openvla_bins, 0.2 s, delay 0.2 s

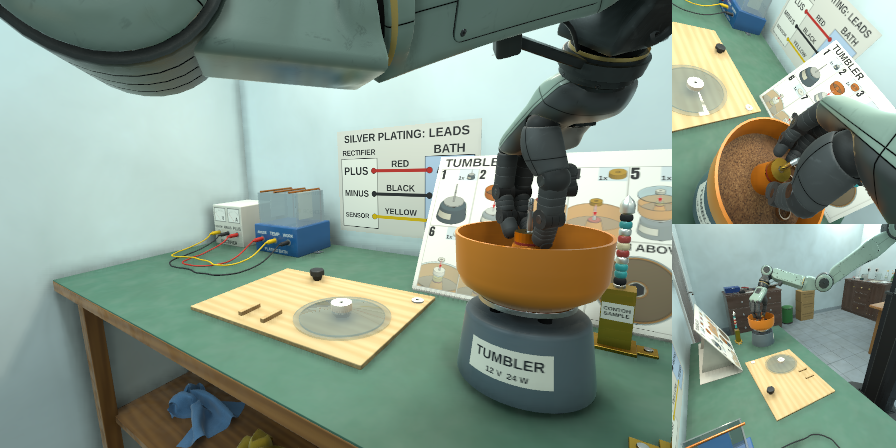R 221 4 410, 5 98 18, 6 -18 98, 33, tips 19 30 148, 31 82 150, 8 82 150, -14 48 79. Camera 272, -4 -98 -18

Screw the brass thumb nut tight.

128 128 128 128 128 128 72 128 128 128 128 128 128 128 128 128 128 128 128
